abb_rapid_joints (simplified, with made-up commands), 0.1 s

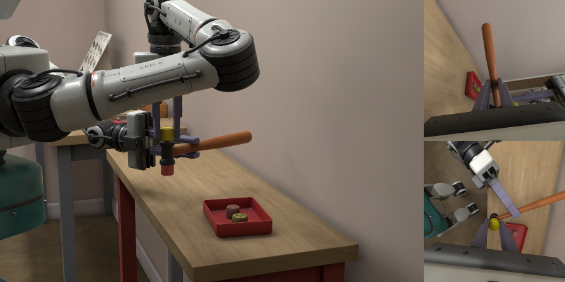R joints 110 51 -83 115 -68 105 -163, 371 -207 170, 0 0 -100, 78 -62 0, 29. L joints 98 10 -127 97 -85 -36 -90, 440 -217 125, 12 -99 0, 0 0 100, 21. Torso joints 324. Base. Camera -563 -1092 442, 76 62 -22, 63 -77 0
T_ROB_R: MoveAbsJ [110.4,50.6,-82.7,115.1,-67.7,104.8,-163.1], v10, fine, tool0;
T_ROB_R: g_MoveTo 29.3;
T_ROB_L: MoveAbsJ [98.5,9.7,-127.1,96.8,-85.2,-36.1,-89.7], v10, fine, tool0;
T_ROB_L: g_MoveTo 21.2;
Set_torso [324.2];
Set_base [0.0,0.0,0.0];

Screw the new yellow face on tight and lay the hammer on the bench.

T_ROB_R: MoveAbsJ [110.5,50.8,-83.4,115.5,-68.0,104.1,-163.3], v30, fine, tool0;
T_ROB_R: g_MoveTo 0.0;
T_ROB_L: MoveAbsJ [98.4,9.7,-127.1,96.8,-85.2,-36.2,-89.8], v20, fine, tool0;
T_ROB_L: g_MoveTo 0.0;
